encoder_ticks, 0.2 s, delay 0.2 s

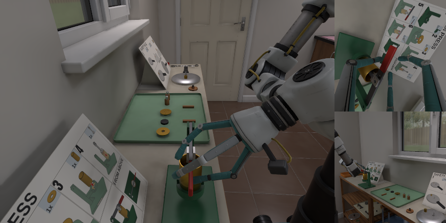R joints 31 3 -81 105 -19 -101 86, 512 128 195, 76 -5 -65, 64 -15 75, 54, tips 0 -33 199, 29 17 199, -29 17 199. Torso joints 514. Base. Camera 535 448 525, 2 -87 -50, -100 0 -4
2397,2086,1126,3239,1833,900,3031,54,0,-33,199,29,17,199,-29,17,199,514,0,0,2048

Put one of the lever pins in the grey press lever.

2386,2082,1118,3259,1820,878,3029,52,0,-32,199,27,16,199,-27,16,199,514,0,0,2048
